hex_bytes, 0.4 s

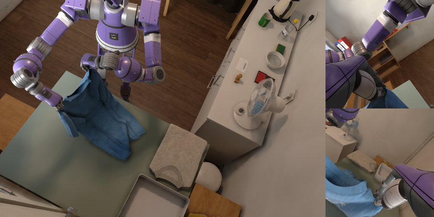R -303 1250 526, 15 99 -6, 89 -16 -43, 0, tips 14 39 125, 22 49 125, 6 50 127, -12 47 122. L -187 1247 759, -16 98 7, 90 18 -40, 0, tips 16 -40 125, 21 -51 126, 5 -51 126, -13 -47 122. Base. Camera 2426, 15 91 40, 99 -16 0

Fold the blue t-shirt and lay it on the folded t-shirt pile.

806803806800800800FFF8008008008008008008008008008008008007FB7FA801800800800FF4800800800800800800800800800800800800800800800
